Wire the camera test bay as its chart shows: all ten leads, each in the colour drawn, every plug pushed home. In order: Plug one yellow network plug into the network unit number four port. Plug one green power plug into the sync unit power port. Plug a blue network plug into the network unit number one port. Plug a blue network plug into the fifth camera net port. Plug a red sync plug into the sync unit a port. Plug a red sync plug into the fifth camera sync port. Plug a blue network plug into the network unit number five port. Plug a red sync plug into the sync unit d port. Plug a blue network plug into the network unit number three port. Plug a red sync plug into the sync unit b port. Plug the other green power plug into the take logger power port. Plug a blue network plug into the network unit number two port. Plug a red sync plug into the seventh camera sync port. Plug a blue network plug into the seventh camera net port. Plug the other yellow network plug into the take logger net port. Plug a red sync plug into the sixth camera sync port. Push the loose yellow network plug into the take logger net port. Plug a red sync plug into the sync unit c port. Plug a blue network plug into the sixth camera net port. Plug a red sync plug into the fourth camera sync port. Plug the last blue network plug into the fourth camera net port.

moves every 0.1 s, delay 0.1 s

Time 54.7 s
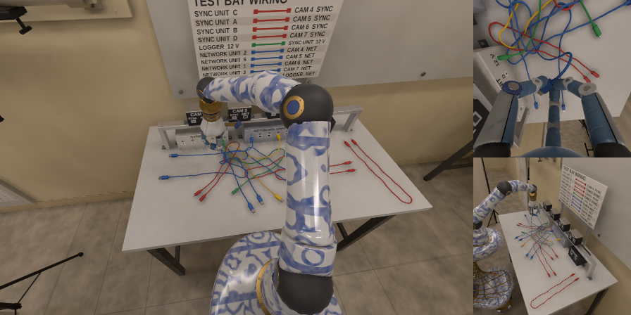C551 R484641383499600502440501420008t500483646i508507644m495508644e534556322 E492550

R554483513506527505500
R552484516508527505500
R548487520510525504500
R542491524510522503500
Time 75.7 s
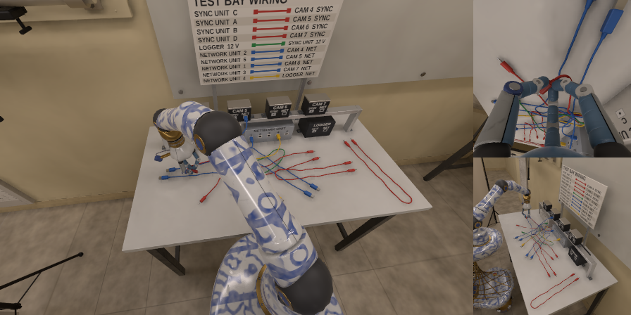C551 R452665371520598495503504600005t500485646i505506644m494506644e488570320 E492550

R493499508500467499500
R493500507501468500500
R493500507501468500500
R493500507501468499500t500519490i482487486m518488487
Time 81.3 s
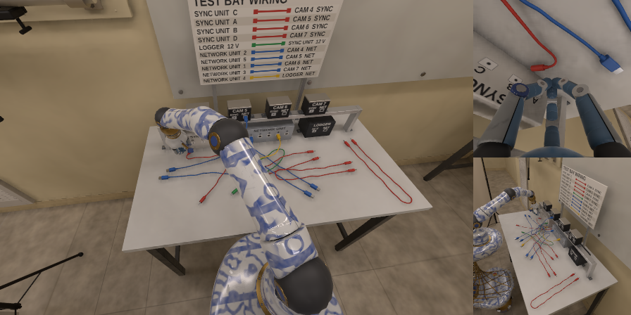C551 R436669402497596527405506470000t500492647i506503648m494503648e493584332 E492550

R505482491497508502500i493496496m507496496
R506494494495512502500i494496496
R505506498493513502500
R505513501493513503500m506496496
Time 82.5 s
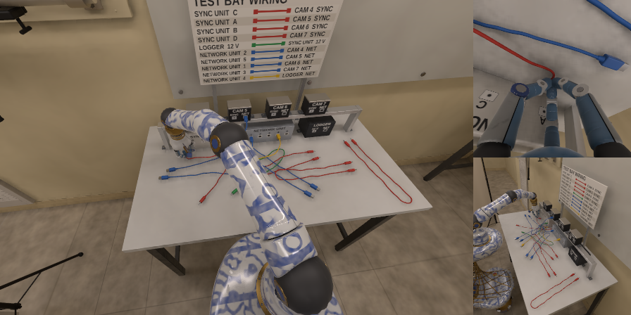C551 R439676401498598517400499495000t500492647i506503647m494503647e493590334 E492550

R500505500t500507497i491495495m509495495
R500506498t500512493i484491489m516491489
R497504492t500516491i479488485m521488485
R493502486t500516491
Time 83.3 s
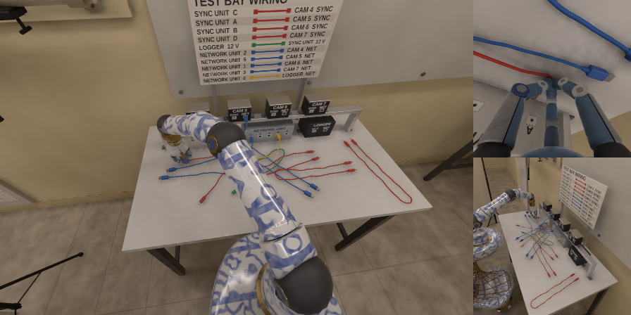C551 R435678394498598518400499495000t500493646i505502646m494502647e492586332 E492550

R493500488
R496498491t500515491
R498488493t500508495i488493491m513494491
R499477495t500494498i503502497m497503497
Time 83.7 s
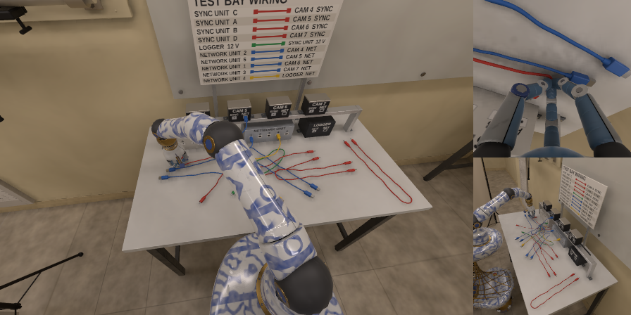C551 R433678389498598518400499495000t500493646i505502647m494502647e490584330 E492550

R501473498499503500500t500485500i514509499m487509499
R502476502499506499500t500485501i515509501m486510501
R502484508498512498500
R501491512497516497500
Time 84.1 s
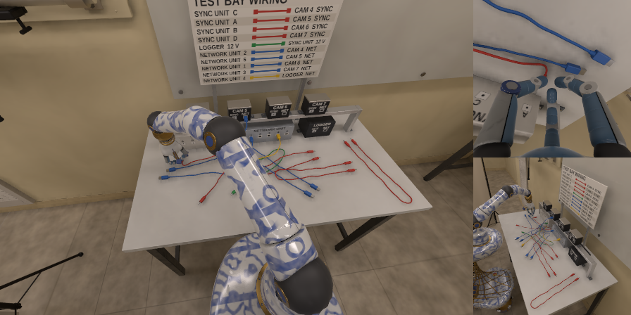C551 R433667389500599517400499501025t500478647i517510646m483510646e490580328 E492550

R501497513497515497500m498501500
R501499510498512498500i501501500
R501500505
R500500502500502500500
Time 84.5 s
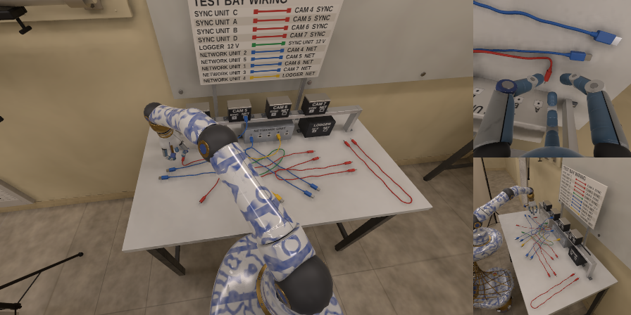C551 R434666393505599513402503521031t500476647i520512647m480512647e486588329 E492550

hold
hold
R501508502500489500500
R502515503500478500500
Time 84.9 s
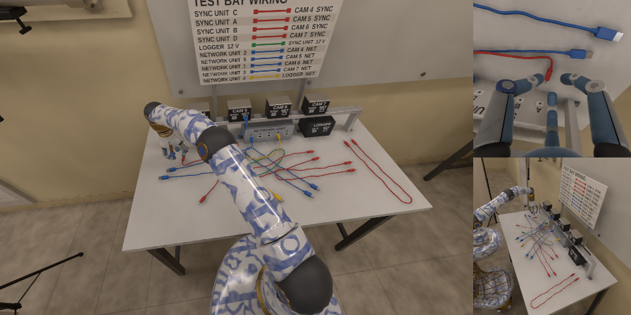C551 R433666393505599513402503520032t500476647i521512647m480512647e487588330 E492550

R502519504500474500500
R501518504500476500500
R501517504500483500500
R501515503500490500500
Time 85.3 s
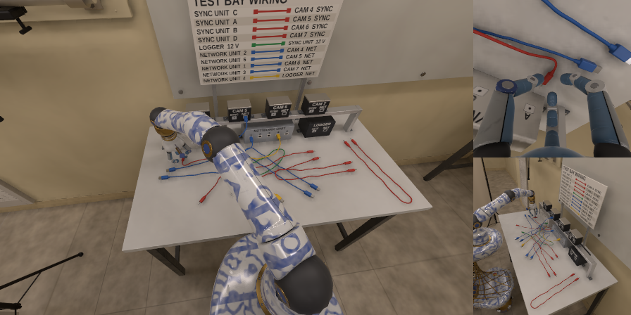C551 R434674395501599513401503486032t500476647i521512647m480512647e489591332 E492550

R500510502
R500506501t500503500i497498500m503498500
R500504500t500506500i495497500m504497500
R501503500m504497500
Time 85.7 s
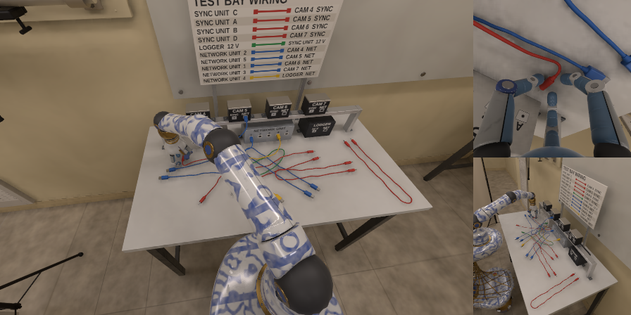C551 R434678396500599513402503480030t500477647i520512647m480512647e489593333 E492550

R501504500500499500500t500506500i496498500m505497500
R501504500t500506500i496498501m505498500
R500505500t500506500i497498501m505497500
R500505501t500500499i498498501m503498500
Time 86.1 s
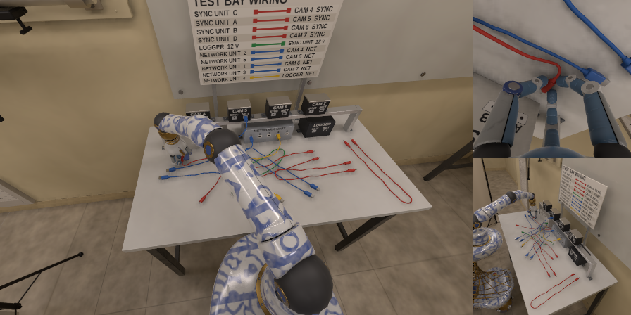C551 R434678396500599513402503479015t500484647i513508646m486508647e489593333 E492550

Ri497498500m500500499
Rt500500499i497498500
Ri497498501
hold
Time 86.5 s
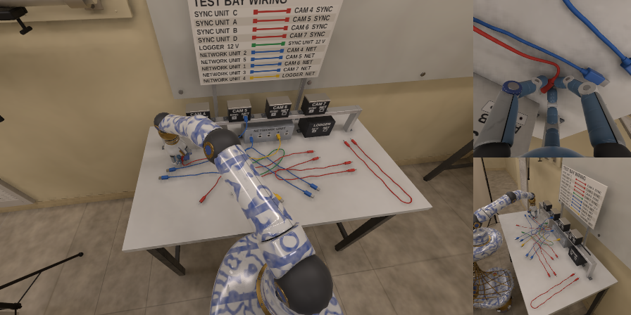C551 R434679396500599513402503479013t500483647i509506645m487508646e489593333 E492550

Rt500503499i499498499m504497498
Rt500510496i492494495m512493494
Rt500515493i486491490m518489490
Rt500515492i485490489m517489489
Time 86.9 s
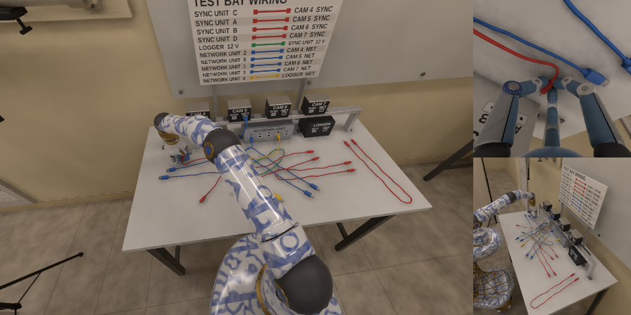C551 R434679396500599513402503479010t500484646i508506645m489507645e489593333 E492550

Rm513490491
Rt500517491i483488487m515488488
Rt500520489i480486484m518487485
R500501501m519486485
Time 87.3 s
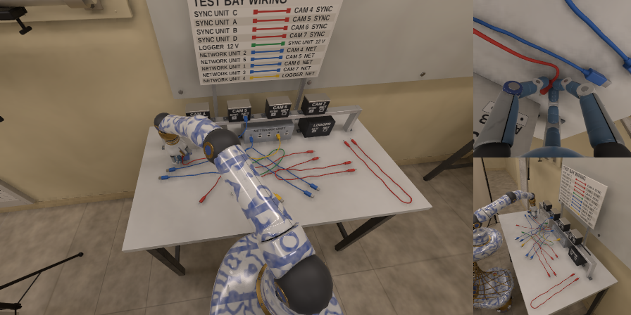C551 R434679396501599513402503479006t500485646i506506644m494507644e489593333 E492550

Ri480486484
R499500500
hold
R500500500
Rt500518490i482487486m516487487
Rt500514493i487490490m512490491
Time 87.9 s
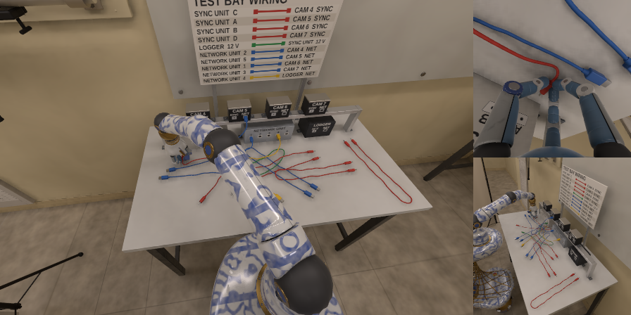C551 R434679396500599513402503479005t500485646i506506644m494507644e489593333 E492550

hold
hold
R500490499
R501481497501500500500
R504480497503498501500
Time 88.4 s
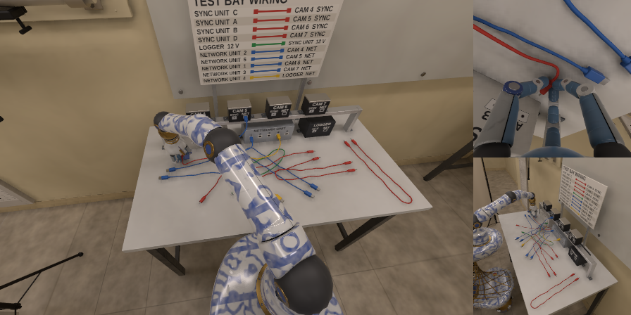C551 R434676395500599513402503479005t500485646i506506644m494507644e489592333 E492550

R508485499504495501500
R511491502506493500500
R512496503507493500500
R510499503506494500500e513487500
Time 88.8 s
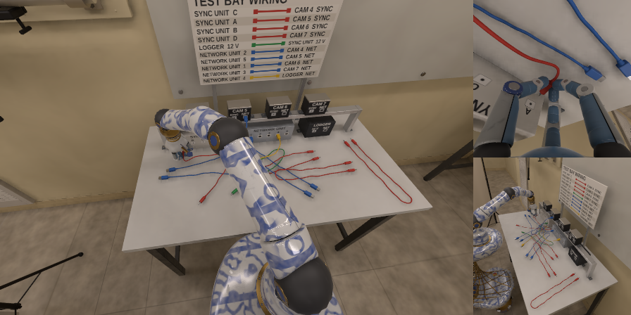C551 R437671396498598521404504472005t500485646i506506644m494507644e493582331 E492550

R508501503504495500500e510492501
R505501502502497500500
hold
hold
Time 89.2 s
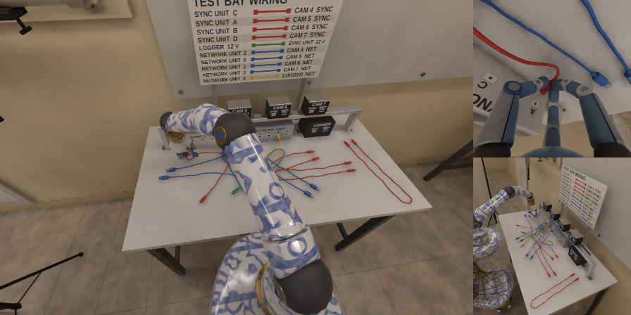C551 R440672397497597526406506467005t500485646i506506644m494507644e497579331 E492550

R500500500
R499500500
R496498504498503500500
R493496507496505500500
R491495509496506500500
R492495508496506500500
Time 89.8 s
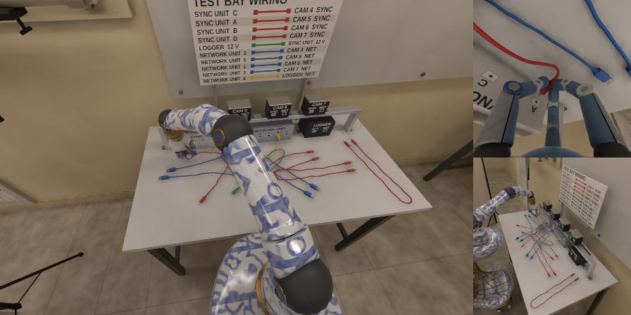C551 R439671398498597523405505470005t500485646i506506644m494507644e496582332 E492550

R495497507
R497500506499501500500
R498501506
R498501506
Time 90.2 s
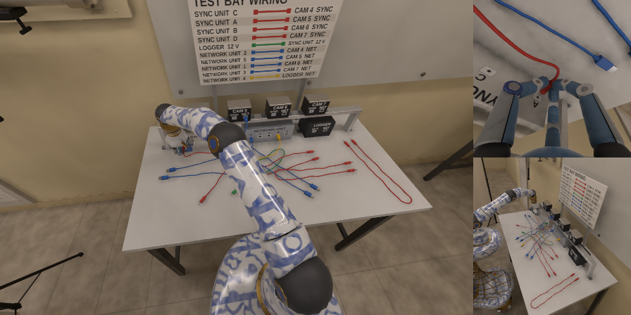C551 R436670401499598519403504475005t500485646i506506644m494507644e492589333 E492550

R498502505
R498502505501500500500
R498500504506497500500
R499498502511495501500
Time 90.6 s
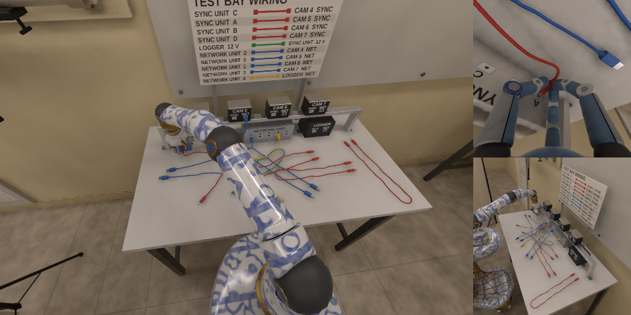C551 R436670404499598520403504475005t500485646i506506644m494506644e491591333 E492550

R500497501509496501500t500516492i485489489m513490490
Rt500518490i483488487m515488488
Rt500520489i481487485m518487486
Rt500521488i480486484m519487485
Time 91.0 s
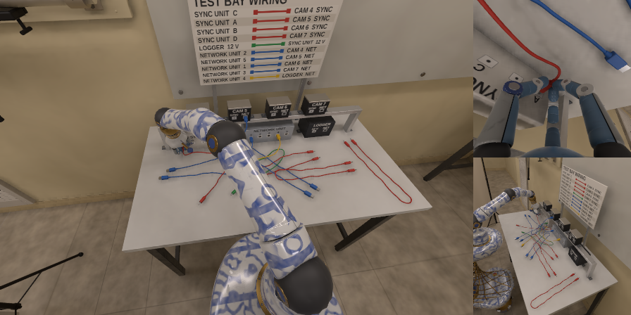C551 R435670404497596529404506471005t500485646i505506644m494506644e492585332 E492550

Ri480485483m520486484
R500499503t500522487i479485482m521485483
R500499505
R500499507
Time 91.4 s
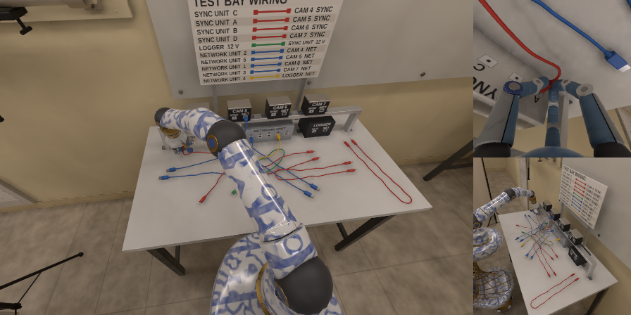C551 R435670404497596529404506471005t500486646i505506644m494506644e492586332 E492550

R500499507
R500499507
R500499508
R500499508
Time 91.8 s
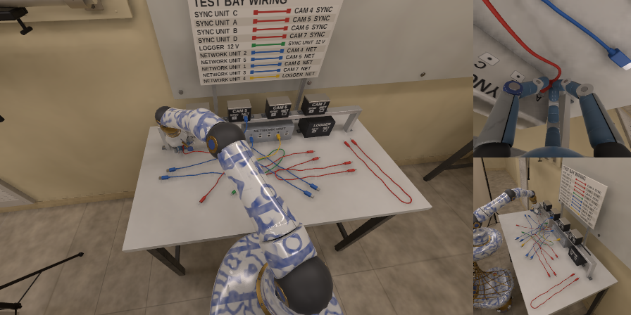C551 R435670406498596529404506471005t500486646i506506644m495507644e492588333 E492550

R499499508
R499500507
hold
hold
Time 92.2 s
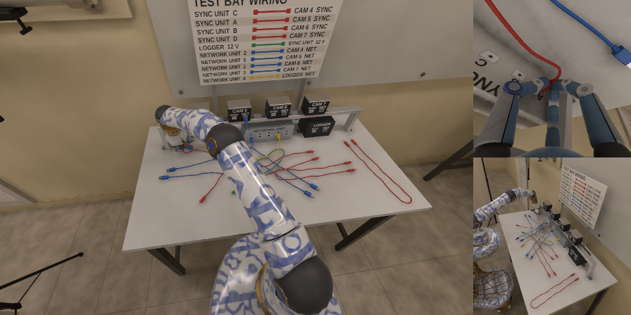C551 R435670407498596529404506471005t500486646i506506644m495507644e491589333 E492550

R500500501
R501500498
R501500498
Rm520485482
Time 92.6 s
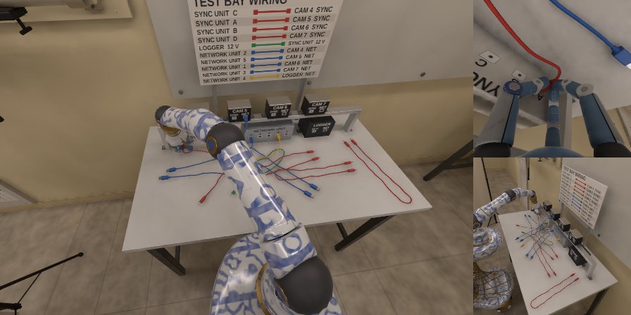C551 R435670406497596529404506471005t500486646i505506644m495507644e492587332 E492550

Rt500517491i484488488m515488488
Rt500518491i483487487m516488487
Rt500519490i482487486m517487486
Rt500513493i489491491m510491491
Rt500502498i502498499m498498499
Rt500494500i512504502m489503502
Rt500493501i514505503m488504503
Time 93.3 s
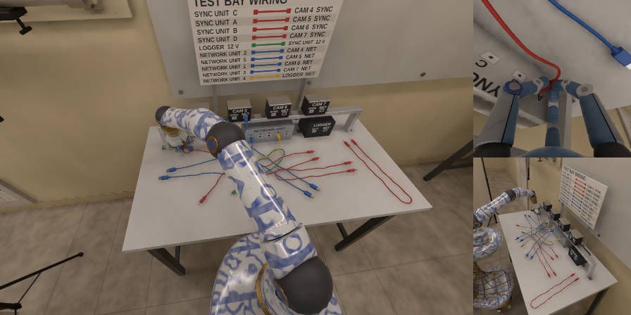C551 R435670406497596529404506471007t500484646i506507644m493507644e492587332 E492550

R500499500t500493501i515505503m489504503
Rt500497501i507503502m491503502
Ri502500500m492502502
Rt500501500i499499500m491502502
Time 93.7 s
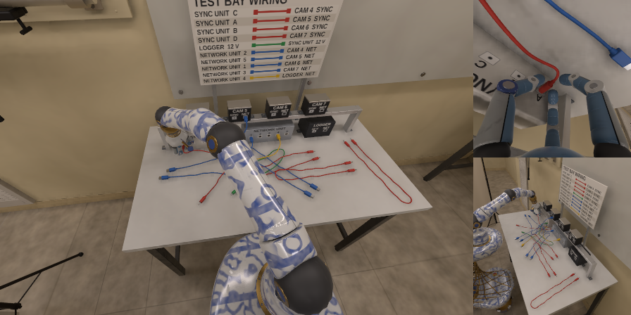C551 R435670406497596529404506471026t500477647i520511647m486510646e492587332 E492550

R500499501
R501498498m491501502
R502490489i499500500m491501502
R503481480t500498500i502501500m490502501
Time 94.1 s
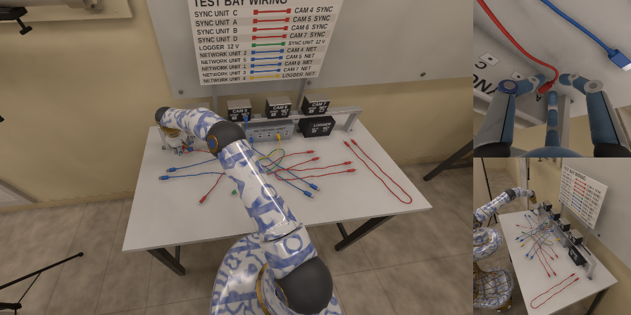C551 R436668403497595530404506471030t500478647i519511647m478512647e493584331 E492550

R505477472499502500500m498501500
R505478471499506500500m502500499
R506482473499512500500m504499499
R506486475498519500500m504499499
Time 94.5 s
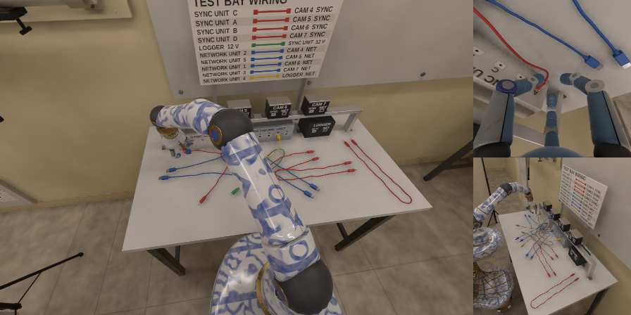C551 R437661394499595530403506477034t500476647i521512647m476512647e495573326 E492550

R506491480498525500500
R507494485498530500500
R507496488498532500500
R508497489498533500500
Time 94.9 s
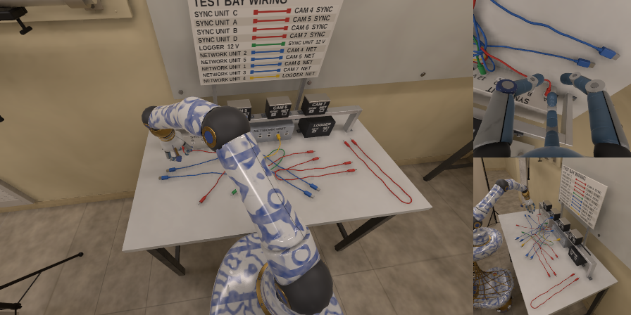C551 R440657386508596526401505514032t500476647i521512647m479512647e493567321 E492550

R508498489498533500500
R508498488498533500500
R509498488499533501500
R510498489499533501500
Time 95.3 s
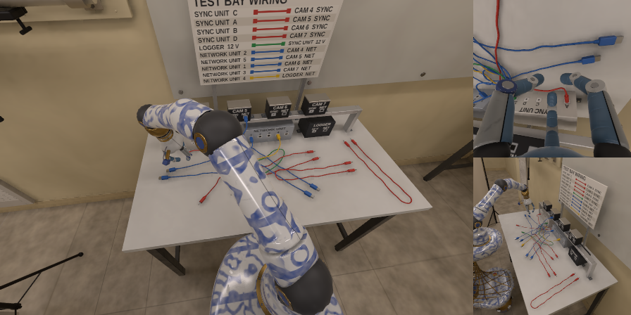C551 R445656380519597517422505563032t500476647i521512647m479512647e489568318 E492550

R510498488499533501500
R509499488499533501500
R510499488499533501500
R511499489499533501500
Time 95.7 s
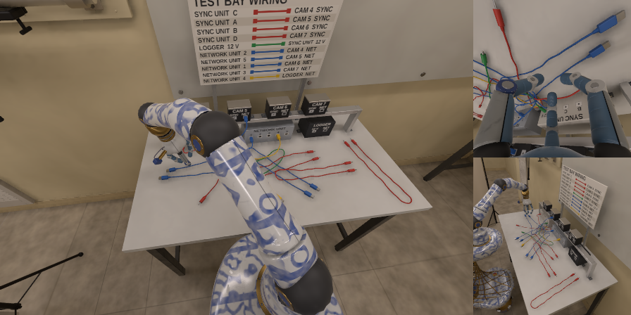C551 R449656375523597505460504592032t500476647i521512647m479512647e488567317 E492550

R511499488499533501500
R510500487500533501500
R510500488500533501500e508494499
R511499488500533502500
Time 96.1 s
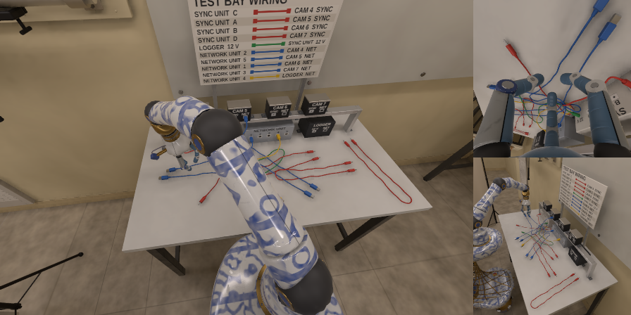C551 R453655369521598495507504600032t500476647i521512647m479512647e490565316 E492550

R512499488500532502500
R511500486500532501500
R511501486500533501500
R511500486501533501500
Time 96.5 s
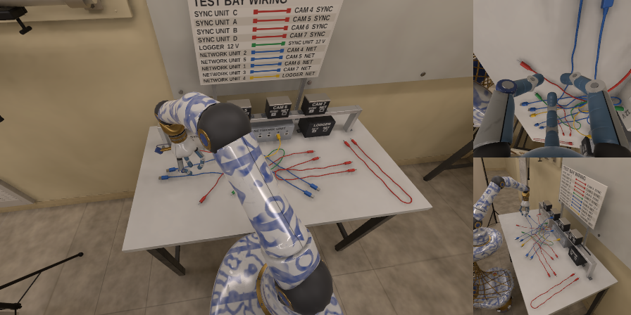C551 R457656363514598487551504586032t500476647i521512647m479512647e494560314 E492550

R511500486501533501500
R511500485501533501500
R511500485501533501500
R511501485501533501500
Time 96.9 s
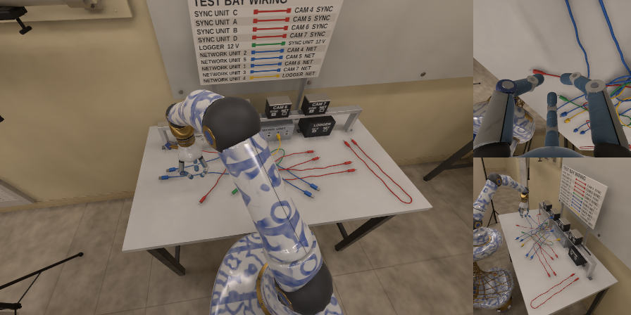C551 R461656357506599484585503552032t500476647i521512647m479512647e497554309 E492550

R510501485501533500500
R510501485501533500500
R510502485501533500500
R510503485501532500500
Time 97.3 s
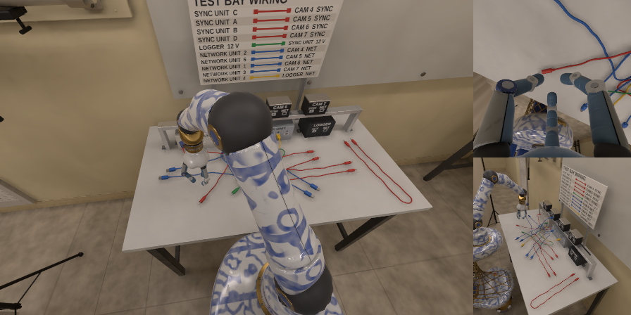C551 R464656351499599485599503513032t500476647i521512647m479512647e499550304 E492550

R508506485501529500500
R506510487501524500500
R504515490500518499500
R502516493500512499500
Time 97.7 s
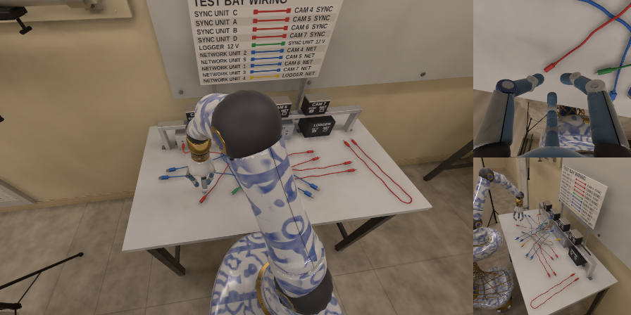C551 R467660346493599488596503473032t500476647i521512647m479512647e501546299 E492550

R501515495500506500500
R500511497
R500507499
hold
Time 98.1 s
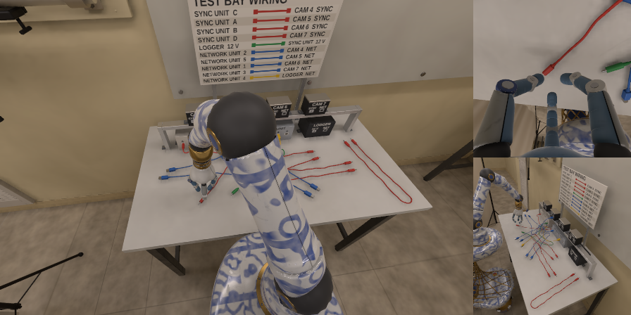C551 R467666344493599488594503466032t500476647i521512647m479512647e500547300 E492550

hold
hold
R499510500
R499520500501500500500
R499523499501501499500
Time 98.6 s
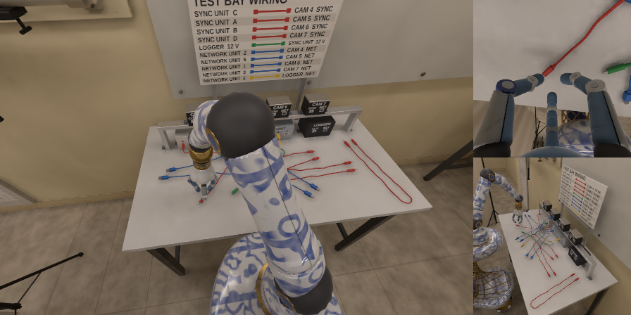C551 R467669344493599488594503466032t500476647i521512647m479512647e498549302 E492550

R499519499
R500515499
R500511500
R500507500
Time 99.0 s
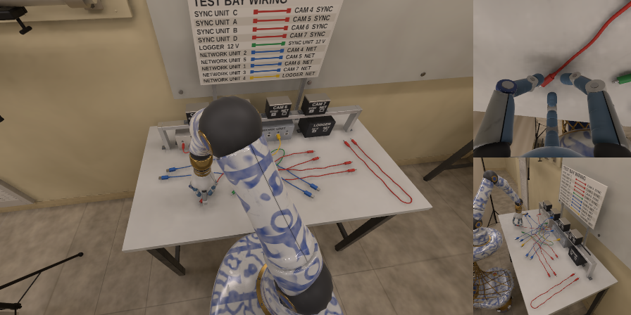C551 R467676344493599489594502465032t500476647i521512647m479512647e495552304 E492550

R499504499t500503500i497499500m502499500
R500503499t500506500i495498500m504498500
R500503500i495498500m504498500
R500503500t500506500i495498500m504498500
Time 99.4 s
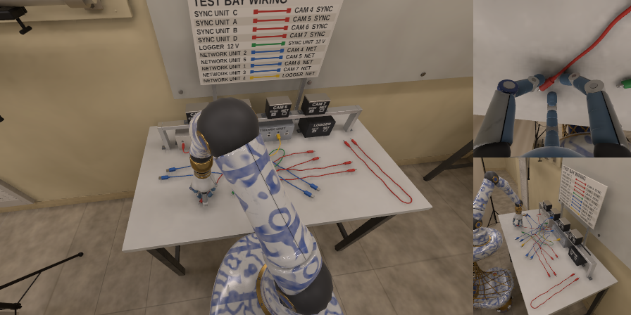C551 R467678344493599489594502465025t500480647i518510647m482511647e495553305 E492550

R500504500t500506500i496498500m504498500
R500504499t500506500i497498501m504498500
R500504499t500500499i502501501m504497500
Rt500504498i498498499m504497498
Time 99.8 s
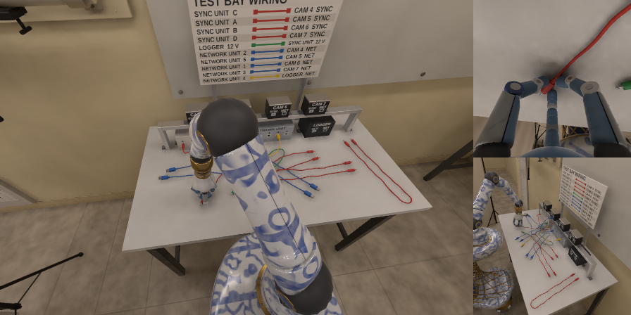C551 R467679344493599490594503465016t500485648i513508646m485509647e494553306 E492550

Rt500511495i491494495m511493494
R499504499t500516492i484490491m517490489
R500504499t500517492i483489490m518489489
Ri487490491
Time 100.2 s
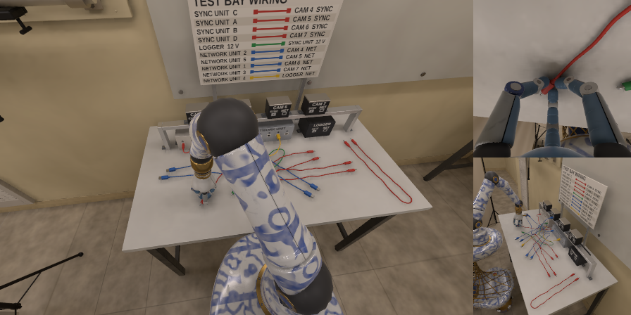C551 R466679344493599490594503465008t500487646i508507644m492508644e494553306 E492550

Ri488490492m512489492
hold
hold
R501502498t500520489i483487487m516486487
Rt500521488i482486486m518485486
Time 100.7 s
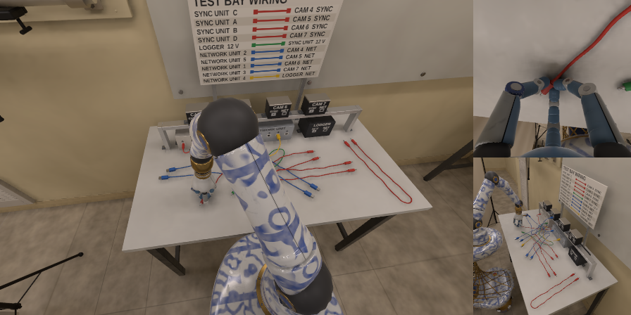C551 R467679344493599490594503465006t500487646i507507644m494508644e495553306 E492550

R501501499t500522488i481486486m518485485
R500499499
R500488499
R501477499500499500500t500520489i484488488m515486488
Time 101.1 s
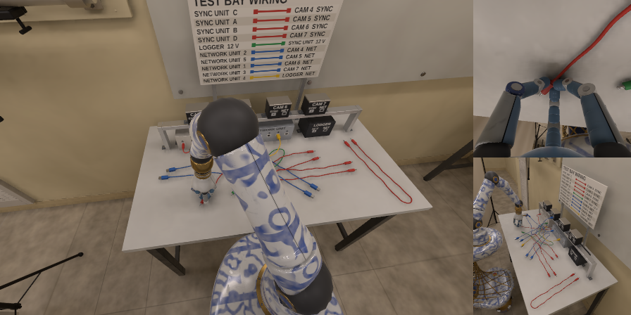C551 R467678344493599489594503465006t500487646i507507644m495508644e495553305 E492550

R503472500501494500500t500516492i488490492m511489492
R505475500502489499500
R507478500502482498500t500517491i487489490m512488490
R509481500503476498500i488489491m511488491
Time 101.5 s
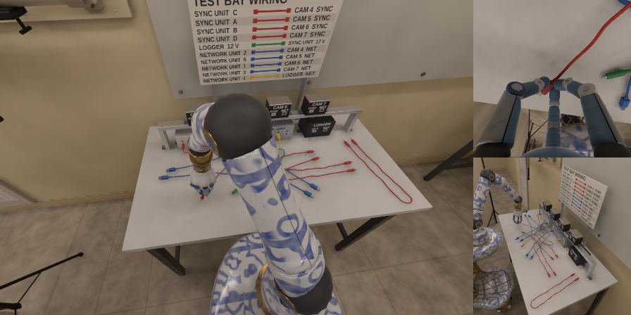C551 R468668344495599491597503475006t500487647i507507644m494508644e498548300 E492550

R511484501505471498500
R512486502505468499500t500519490i485488489m514487489
R513487503505467499500t500521489i483487487m516486487
R513487505505468500500t500523487i481485485m518484485
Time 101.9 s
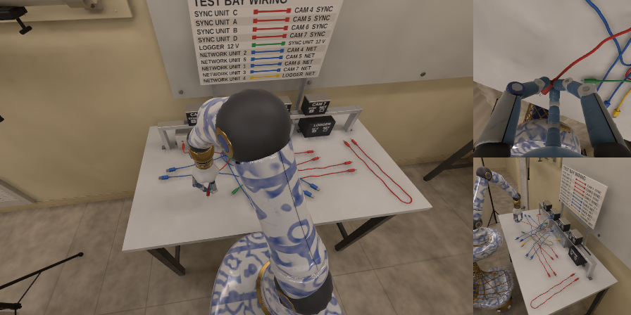C551 R474661344500600497597501524006t500488647i507507644m495509644e505543295 E492550

R512487507504468500500m518484484
R512488508503468501500
R512489509503469501500
R512488509503469501500
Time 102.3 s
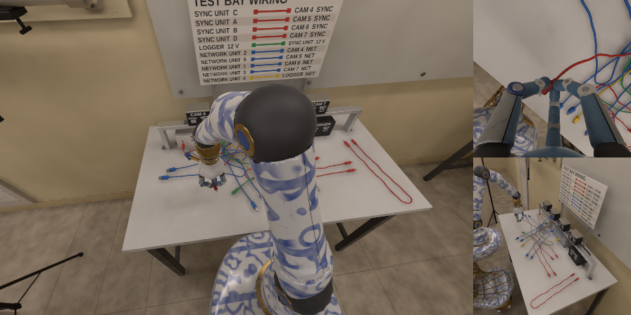C551 R479655348498600502576500565005t500488647i506507644m494509644e511540293 E492550

R511489510502469501500
R510489511501469501500
R510489512501469501500
R510490512501469501500
